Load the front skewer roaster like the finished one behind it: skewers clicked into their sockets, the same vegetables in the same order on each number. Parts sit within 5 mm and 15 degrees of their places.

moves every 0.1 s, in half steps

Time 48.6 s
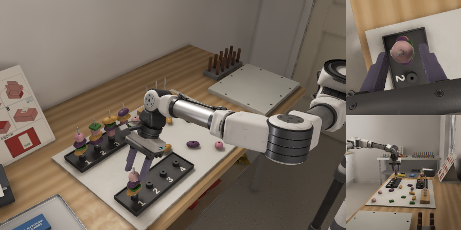C536 R483677420473591468424500564045e568608382

R516466557
R519472585500500500497e473478534
R518480601e463480545
R516486605e458488551
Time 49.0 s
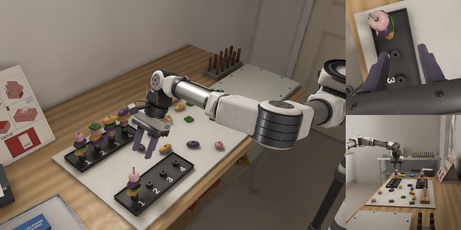C536 R487672438472591468424500565042e563603388

R516488607500500500497e454494558
R516488607e455496562
R516490607500500500497e455500566
R514492607e455500574
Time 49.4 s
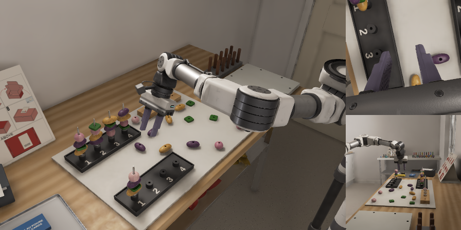C536 R490670461472590468424500565037e553603401

R514492609502500500497e460500575
R514492607e462502579
R514492607500500500496e466502581
R514494607e469504589
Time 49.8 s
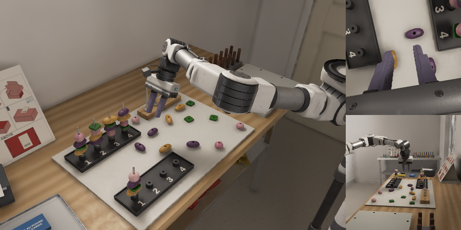C536 R493668484473591468423500564030e545603418

R514494609e473504592
R514494609e479506590
R514492607e483506594
R514494607e489508595
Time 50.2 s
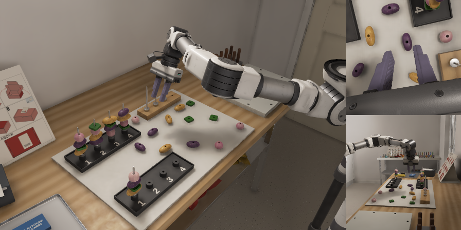C536 R496667507473591467423500564030e540604438

R512494607e495506599
R512494607
R514494607
R514494607
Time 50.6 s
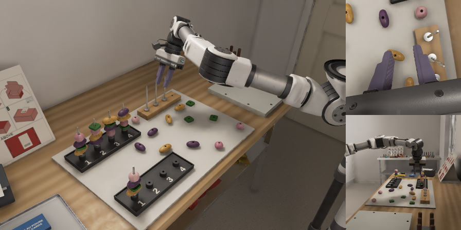C536 R499666530473591467423501564030e540606460

R512494607e522510607
R512494603e530508604
R509494586e531508586
R505496560
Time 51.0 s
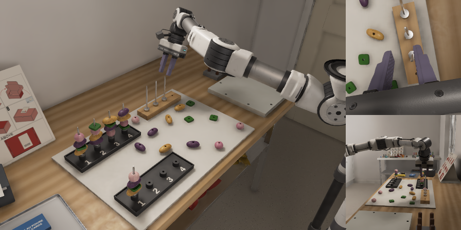C536 R501665550473590467423501564030e545609482

R502498530
R501500510
hold
hold
R498530498
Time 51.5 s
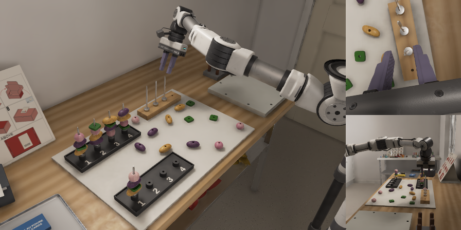C536 R502665552473590467423501564030e547609486

R498562498
R500588498
R500594500e496540500
R500594500
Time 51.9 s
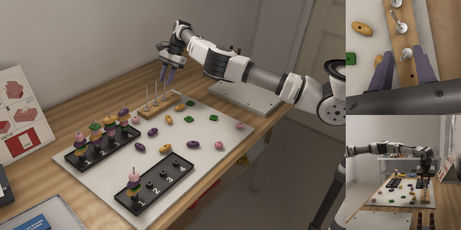C536 R501681552473590467423501564030e546618486

R500584500
R500564500
R500540500
R500518500
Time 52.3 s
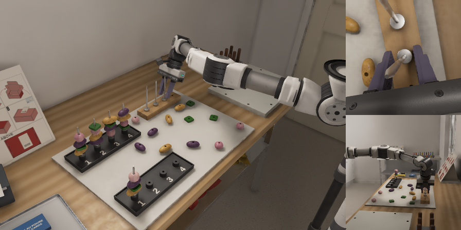C536 R502695552473590467423501564030e546625487

hold
hold
R500500500500500500470
hold
hold
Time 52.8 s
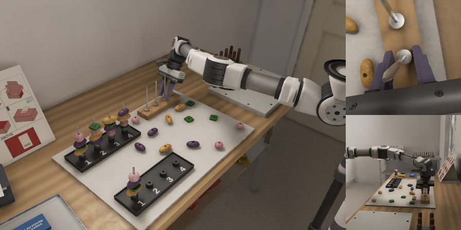C536 R501696552473590467423500564020e546625487

hold
hold
hold
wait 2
R500474500
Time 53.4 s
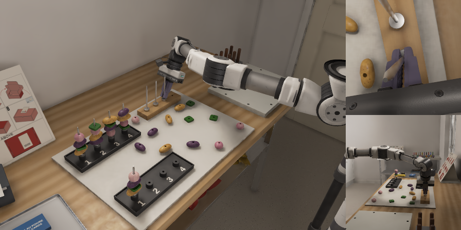C536 R501696552473590467423500564005e546625487

R502452496e495468490
R502450474e487458465
R500462446e477464436
R497478414
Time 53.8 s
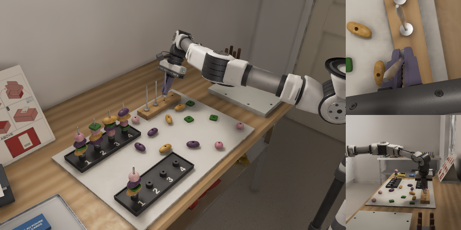C536 R502687547472590467424500565005e543619480

R498482396
R499490386
R497492386e485476387
R495496386e493476388
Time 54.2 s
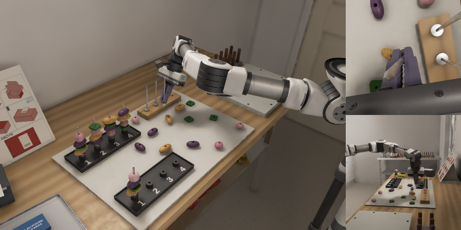C536 R501684524472591468424499565005e538614456

R495498384e500482392
R495500386e508486389
R493500386e514486395
R491500386e520486398
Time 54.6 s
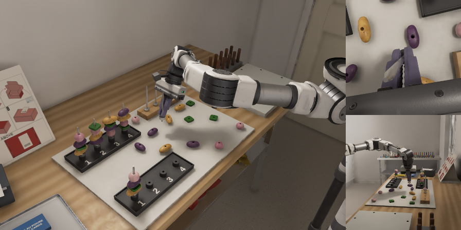C536 R500683500472591468424499565005e539611433

R491502386e526486400
R489504386e531488405
R487504387e535492409
R487504387e541490411
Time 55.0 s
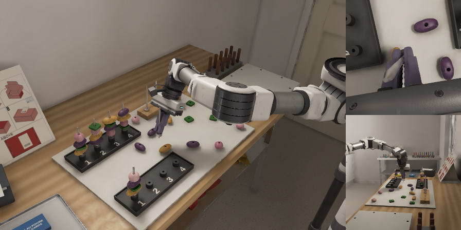C536 R498684478472591468424499564005e546608412

R485504389e544490418
R485506389e548494420
R485506389e549496428
R486504399e547496436
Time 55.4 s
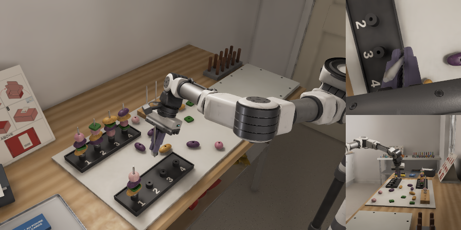C536 R495685451472591468424499564005e556607395

R487504415e540496451
R492506444
R496506474
R500504494
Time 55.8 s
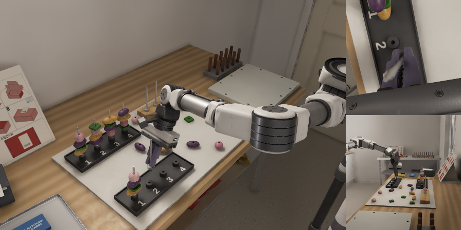C536 R493686439472591468424499564005e562607388

hold
hold
hold
R498500480
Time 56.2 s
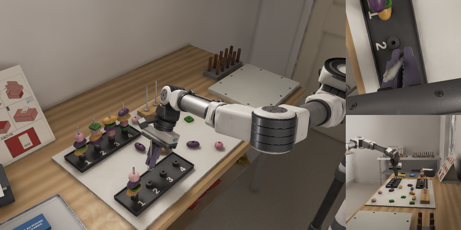C536 R493687439472590468424500564005e562607388

R497504460
R497510458
R498516470
R499520484
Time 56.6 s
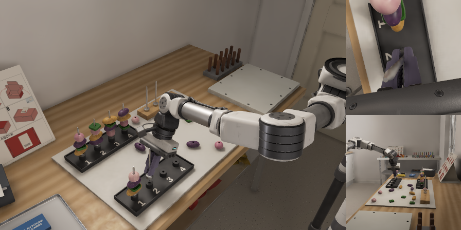C536 R493689431472591468424500564005e565608384

R500520494
R500520500
R500522500
R500526500e494506504
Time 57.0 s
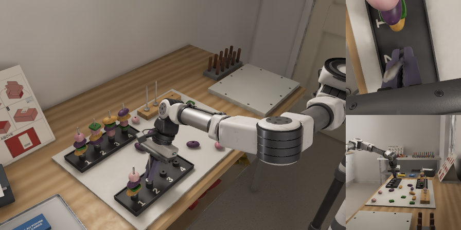C536 R493693430472590468424500564005e565611384

R500528500e494512502
R500532502e494516502
R500542502
R500542502
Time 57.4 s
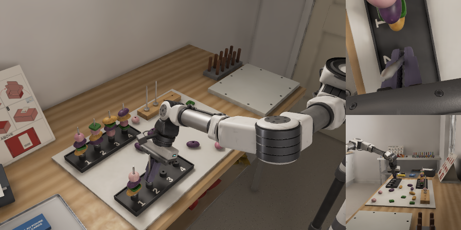C536 R493695430471590466423499564006e564611385

hold
hold
R500522502
R500508502
R500502502
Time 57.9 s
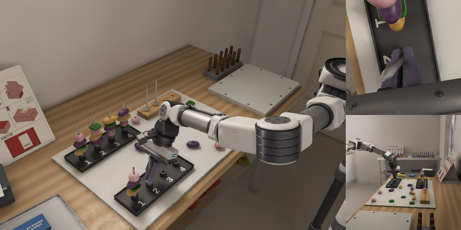C536 R493695430471590467423499564005e564611385

R500496502
hold
hold
R500496502502500498525
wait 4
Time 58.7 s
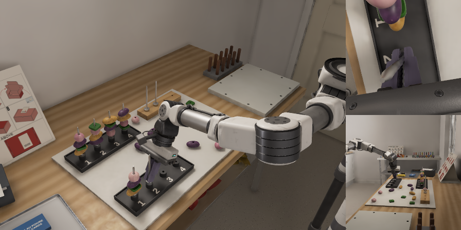C536 R493695430472590467423500564005e564611385

hold
hold
hold
hold
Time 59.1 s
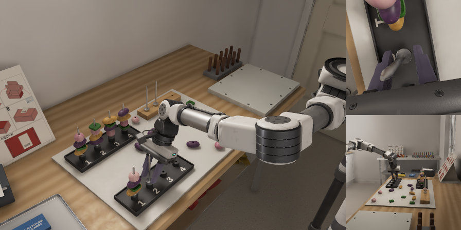C536 R493694431472590467424500564030e564611385

hold
R506492506500502500508
R517478517500506500500
R533474536500516500500
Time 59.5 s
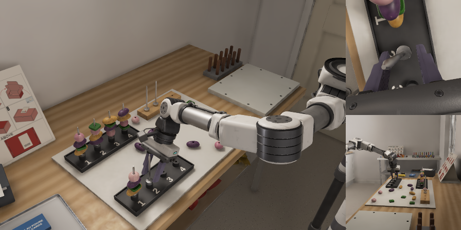C536 R494692432472590468425500566038e565609384

R551486558500528500500e506478500
R562498576500536500500
R565502583500538500500
R563502585502540498500
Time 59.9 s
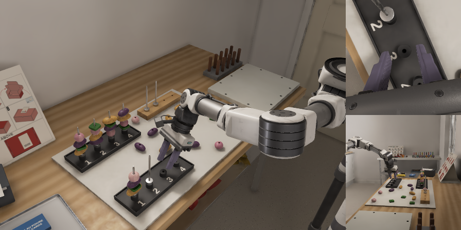C536 R506690447464590476443499582038e565606385

R561502588502540498500e483496517
R561502590500540500500e476494526
R559500590500540500500e471496536
R557498590500540500500
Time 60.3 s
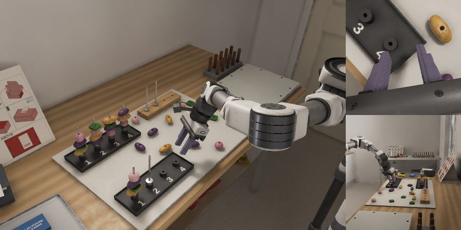C536 R519690466459590487469499595038e560606390

R555498592500538500500
R548500581500534498500
R537500561500528498500
R523500538502518500500
